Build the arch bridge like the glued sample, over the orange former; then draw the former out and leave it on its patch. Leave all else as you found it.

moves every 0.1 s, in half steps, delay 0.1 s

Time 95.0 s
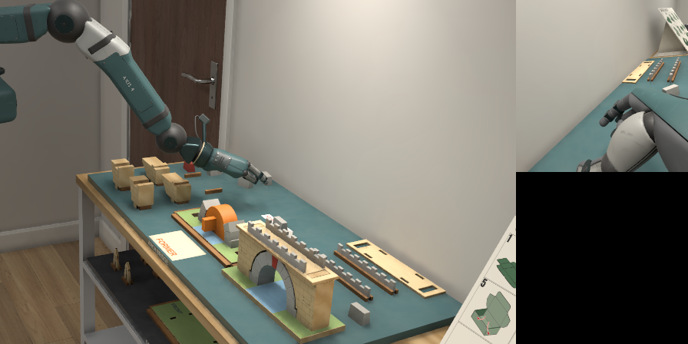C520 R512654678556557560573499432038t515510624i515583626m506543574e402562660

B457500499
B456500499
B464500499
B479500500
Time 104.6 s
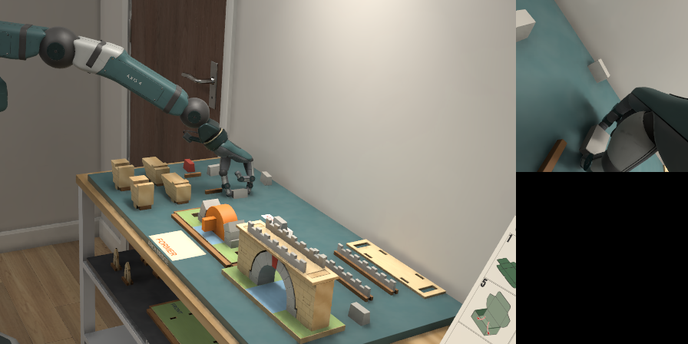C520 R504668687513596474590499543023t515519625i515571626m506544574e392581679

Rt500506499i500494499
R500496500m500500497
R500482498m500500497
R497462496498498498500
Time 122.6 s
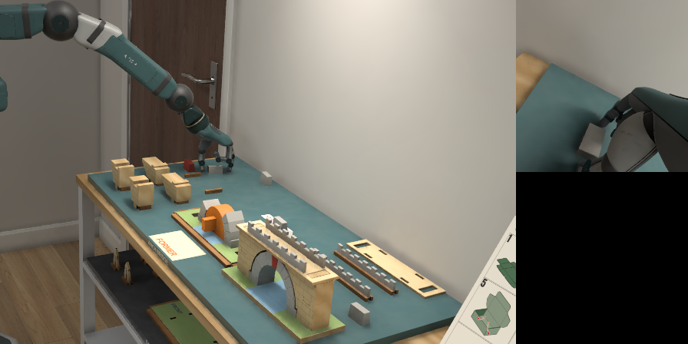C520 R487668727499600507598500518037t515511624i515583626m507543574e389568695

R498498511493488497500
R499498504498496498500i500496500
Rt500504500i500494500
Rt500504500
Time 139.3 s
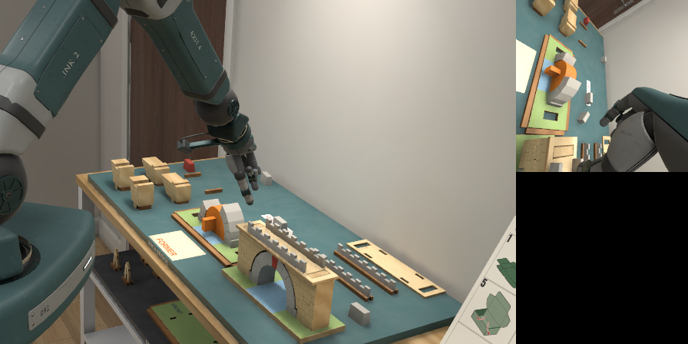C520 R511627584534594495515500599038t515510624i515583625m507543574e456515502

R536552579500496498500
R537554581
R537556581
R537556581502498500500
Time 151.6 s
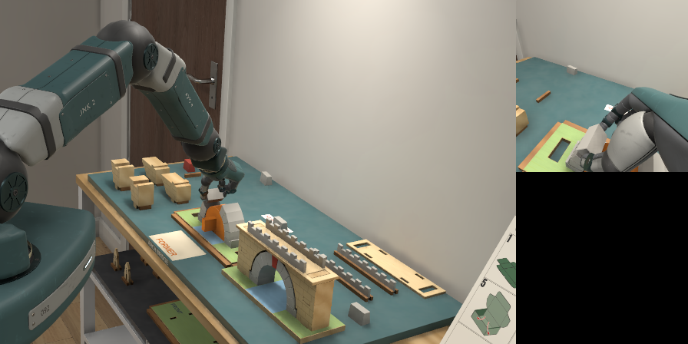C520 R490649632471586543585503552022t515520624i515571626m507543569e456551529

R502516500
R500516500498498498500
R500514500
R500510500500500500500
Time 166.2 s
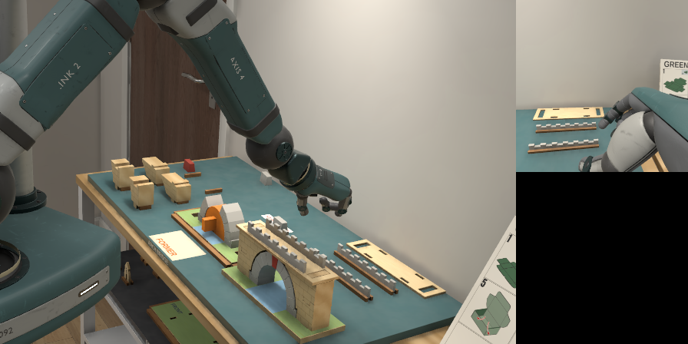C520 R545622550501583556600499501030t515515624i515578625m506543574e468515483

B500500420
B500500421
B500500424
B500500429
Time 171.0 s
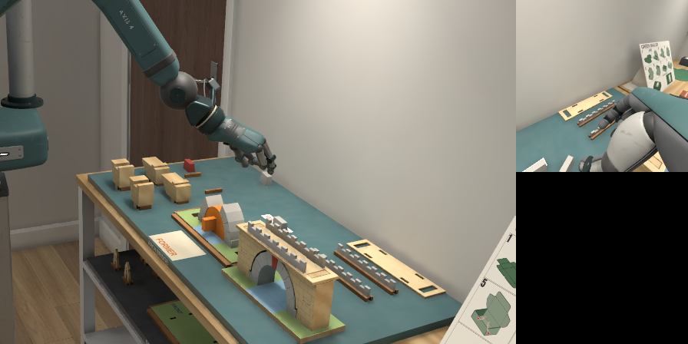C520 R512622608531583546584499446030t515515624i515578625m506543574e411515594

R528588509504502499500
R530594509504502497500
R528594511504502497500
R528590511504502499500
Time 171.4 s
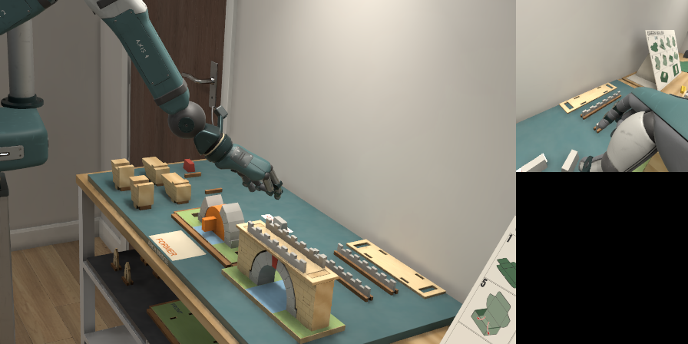C520 R518639611532581548583500445030t515515624i515578625m506543574e423528595

R524578512504502499500
R518558511
R509530506502500498500
R502508502
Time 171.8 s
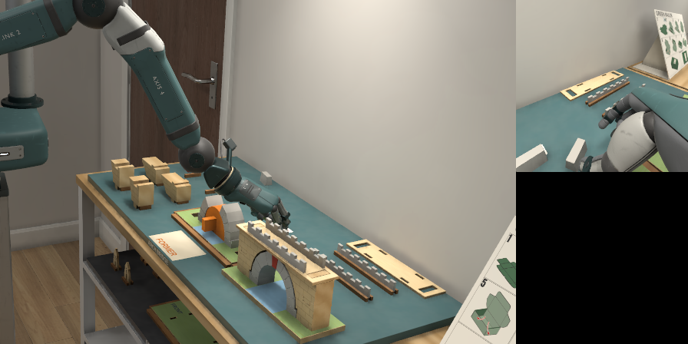C520 R523655613533580550583501444030t515515624i515578625m506543574e431543597

hold
hold
hold
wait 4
R506520511500498500500
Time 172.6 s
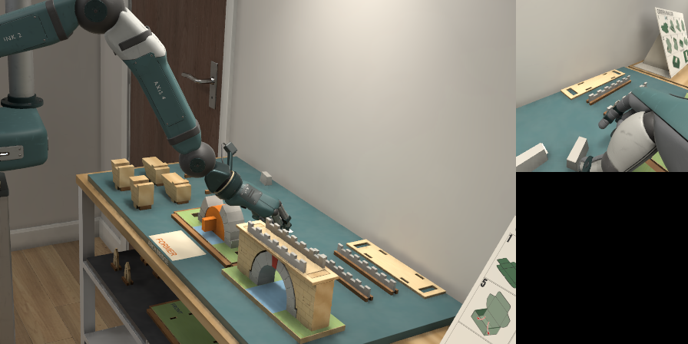C520 R524657614534580550583500444030t515515624i515578625m506543574e432544597

R512536520500496500500
R514536522
R511528516500498500500
R506520511500498500500
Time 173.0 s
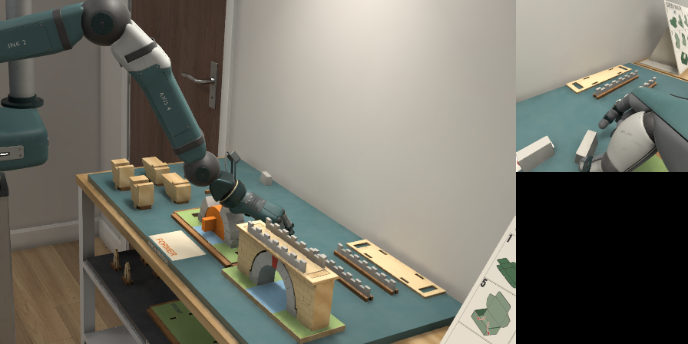C520 R526664618532580551584501446030t515515624i515578625m506543574e434550599

R506514509t500506500i500495500
R503508506
Ri500495500
Rt500505500i500495500
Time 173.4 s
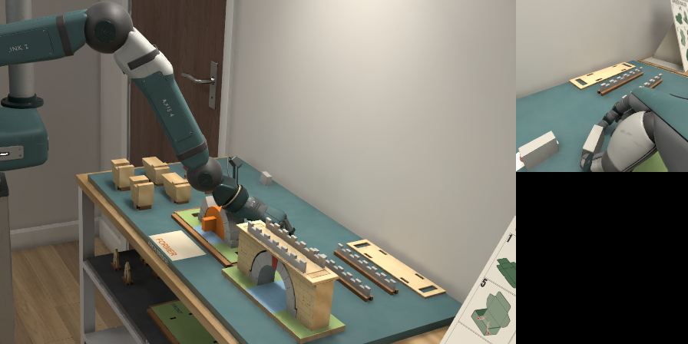C520 R527667619532580551584501446024t515520624i515574625m506543574e435554600

Rt500504500i500495500
Rt500502499i500497499
Rt500503499i500497499m500500498
Rt500505499i500495499m500500497
R500496500500498498500m500500497
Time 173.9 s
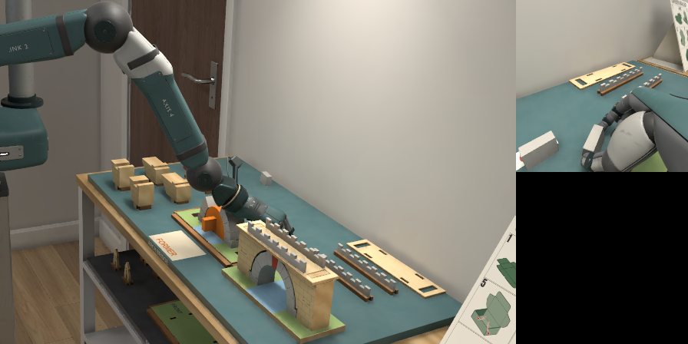C520 R527666619532580551584501446022t515521624i515573625m506543574e435554600

R498478500493496497500m500500497
R496456499487490498500
R493428495473478495500
R484408493458466493500
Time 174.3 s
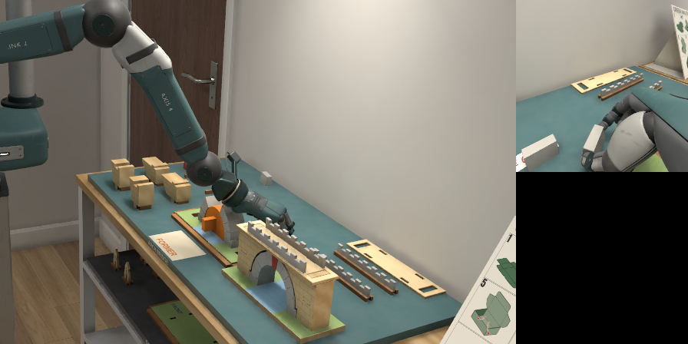C520 R527662619531582549586497450022t515521624i515573625m506543570e434550600

R469406485452462492500
R453418474450462491500
R436444461448462491500
R422470451446464493500
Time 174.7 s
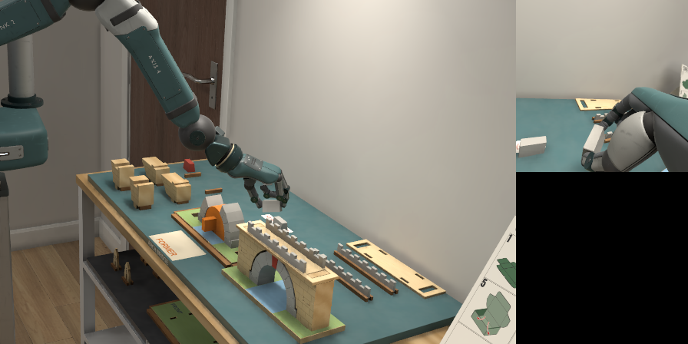C520 R520643614527593526595478479022t515521624i515573625m506543569e425532598

R413488447446466493500
R411498445446466493500
R411508443446468495500
R415520444446468495500
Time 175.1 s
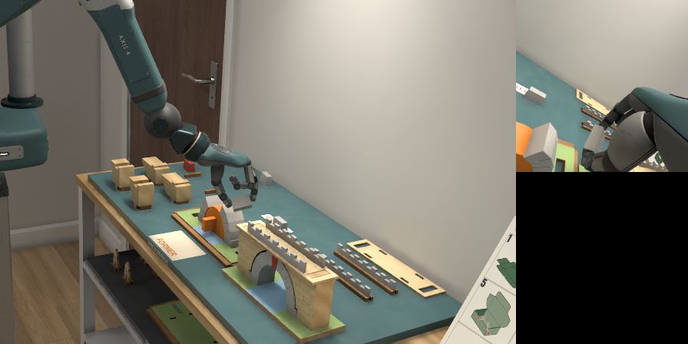C520 R502639602530595494595471515022t515521624i515573625m506543569e416520594

R424544451444468496500
R438568460445466498500
R457588473447466497500
R473596485449466497500
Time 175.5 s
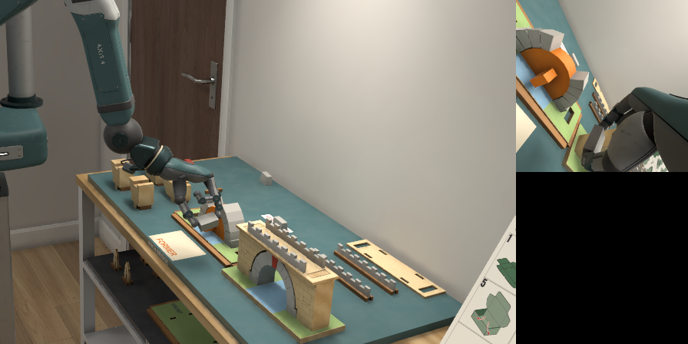C520 R487645592537587468587479544022t515521624i515573625m506543569e418522592

R482584493459470497500
R487562496469478497500
R491540497482488499500
R498526498496496501500
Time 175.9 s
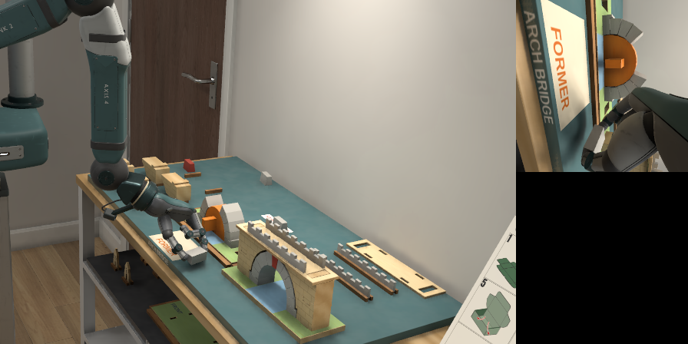C520 R482665588550571450573498569022t515521624i515573625m506543569e429537592

R502512500510508510500
R504500499520516519500
R506494499524522520500
R506496497526524520500
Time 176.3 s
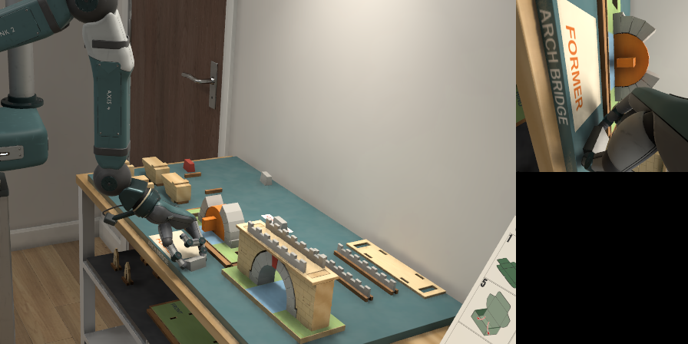C520 R482668588543576451575500566022t515521624i515573625m506543569e429538592

R506496497526526520500
R506496497526528518500
R503498495525528514500
R505496495524530512500
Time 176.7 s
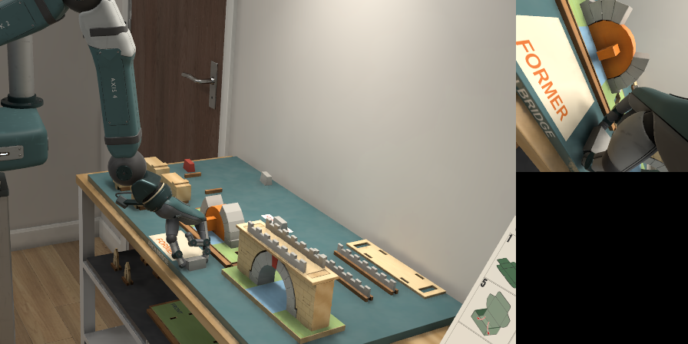C520 R482668587522590461586500550022t514521624i515573625m506543569e427534590

R504498497524530510500
R504498497524530508500
R503498495524532508500
R501498494523532506500
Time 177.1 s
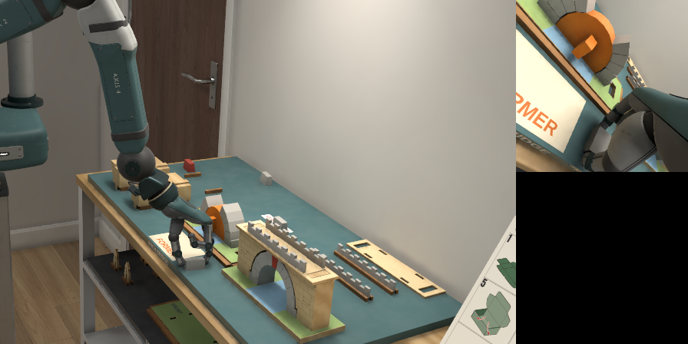C520 R482668587508597475596500529022t514521624i515573625m506543569e426532589

R501500494523532504500
R501500496523532502500
R501500496522532500500
R499498494522534500500
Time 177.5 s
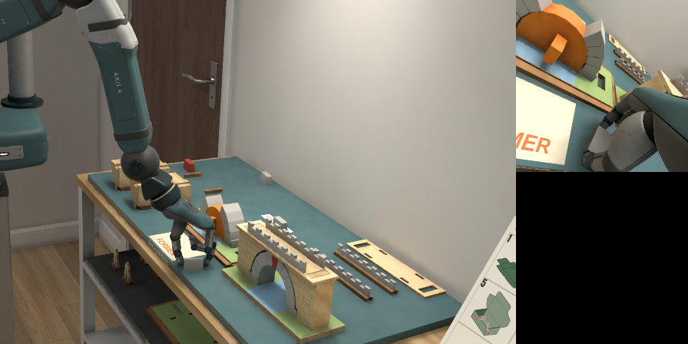C520 R482668587500600492600500505022t514521624i515573625m506543569e425532587

R499500494524534498500
R499500494522532496500
R499500494521532494500
R497500494523532494500
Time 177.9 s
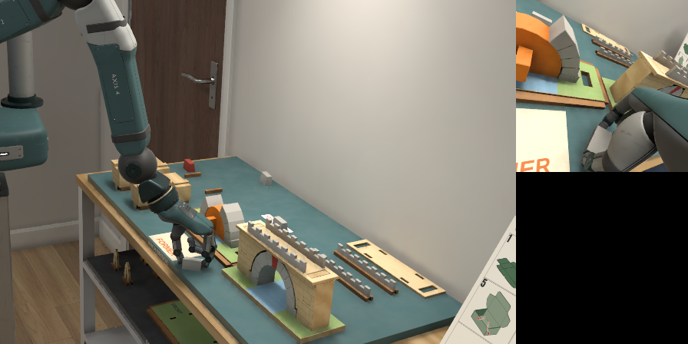C520 R483668586502600510598500480022t514521624i515573625m506543569e425532585

R495502497523532492500
R495502497523532490500
R495502495522530488500
R495502495522530488500
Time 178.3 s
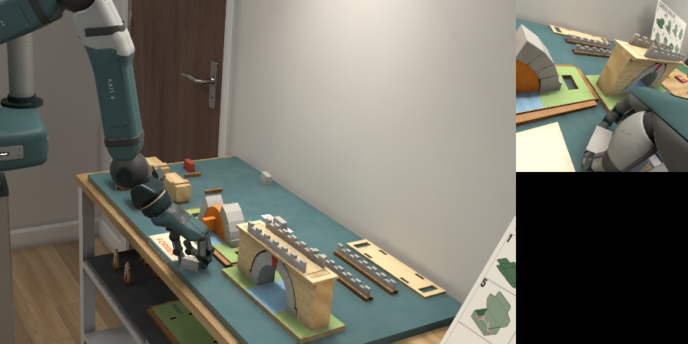C520 R482668586512596525590500457022t514521624i515573625m506543569e426533584

R495502497524528486500
R495504497523528482500
R493504497525526479500
R495504497524524477500
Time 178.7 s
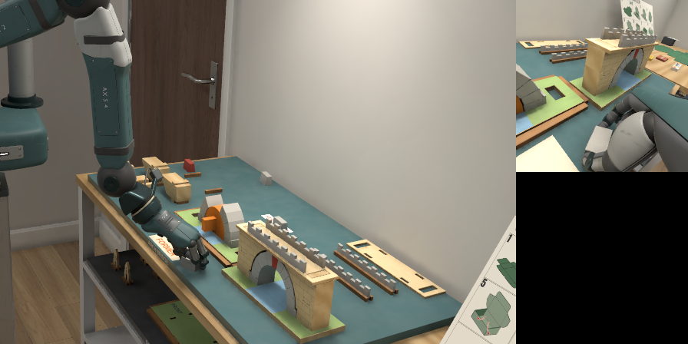C520 R482668586529588537578500438021t514521624i515573625m506543569e428536583

R493506497524522477500
R493506497524522475500
R495506497524518473500
R496506499520516474500t500504500i501496500m500500499
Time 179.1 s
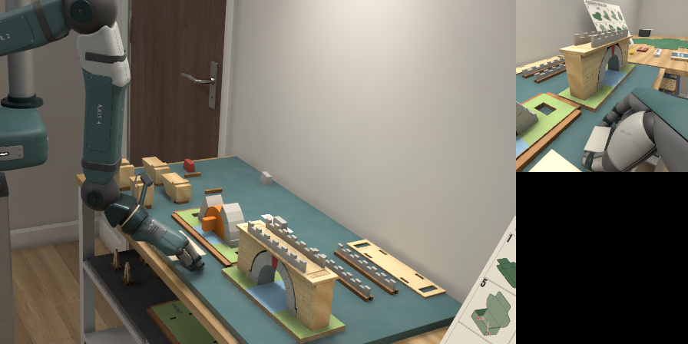C520 R481668586551573545566500425021t515521624i515573625m506543569e431544582

R498502498511508484500t500501500i500499500
Rt500499500i500501500m500500501
R500500500t500497500i500503500m500500501
R500500500500500500500t500495500i500505500
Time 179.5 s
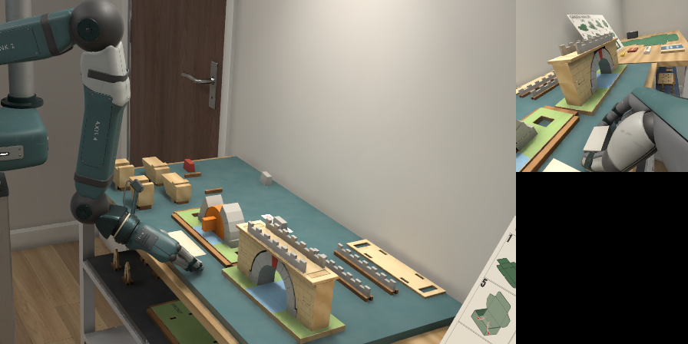C520 R481668586562562548561500420023t515521625i515574626m506543569e434550582

Rt500490500i500509500m500500502
R500500500t500492500i500507500m500500503
Rm500500504
hold
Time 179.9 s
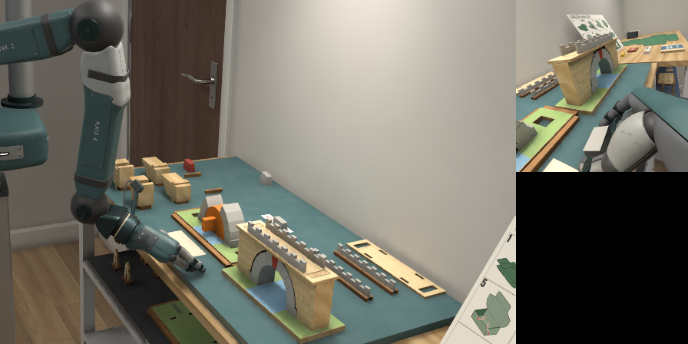C520 R481668586562562548561500420034t515513625i515581626m506543571e434550582

hold
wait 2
R499498496498500500500
R499498492496500503500t500506500i500495500
hold
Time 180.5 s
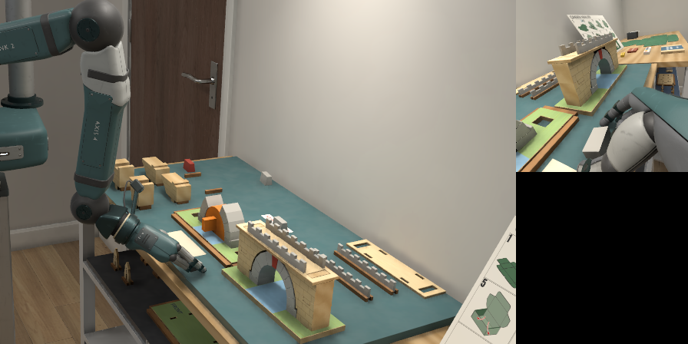C520 R481668585562563547561499421036t515511625i515582626m506543574e434550581

R499500496i500495500
R500500498t500504500i500495500
Rt500504500i500494500
Ri500494500
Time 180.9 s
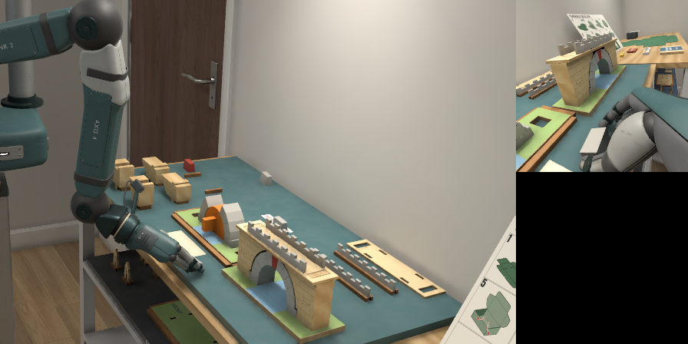C520 R481668584562564547561499420027t515518625i515576626m506543574e434549581

Rt500504500i500494500
Rt500504500i500494500
Rt500503499i500496499
Rt501504499i501496499m500500498
Rm500500497
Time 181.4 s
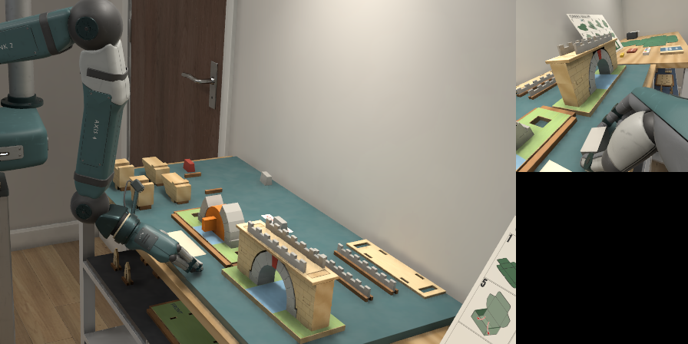C520 R481668584562563547561499420023t515520625i515571626m506543574e434549581

Rt500504499m500500497
R500496500498498500500m500500497
R500482502494496501500
R503462504489492504500
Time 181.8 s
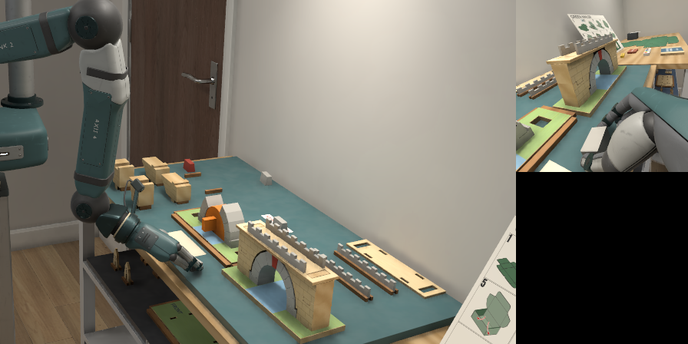C520 R481668584561564546561499421022t515520624i515572626m506543570e433549581

R506440509475482511500
R509426515462472515500
R510420521456464518500
R511422525456462518500
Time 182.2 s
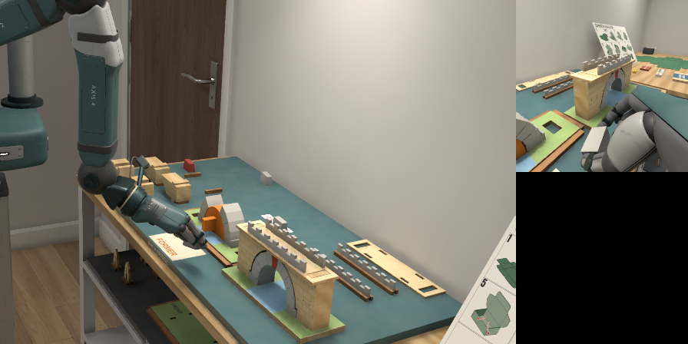C520 R482655586548578539574488433022t515520624i515571626m506543569e427534583

R514432534458460516500
R518444545460458513500
R522460557462456513500
R526474564463454511500
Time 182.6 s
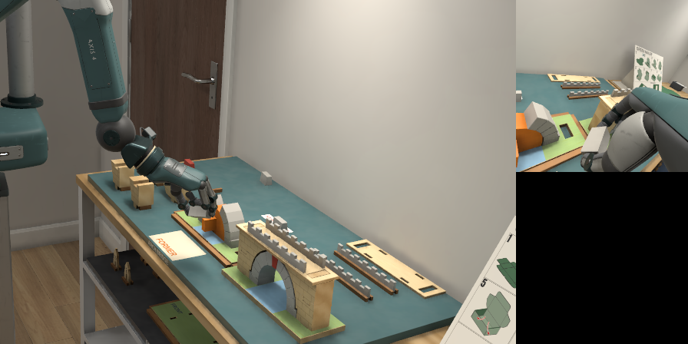C520 R485642594528593524591481464022t515520624i515571626m506543569e414517588

R525486569463452511500
R525494569465452508500
R523498569467452508500
R521502569467452506500
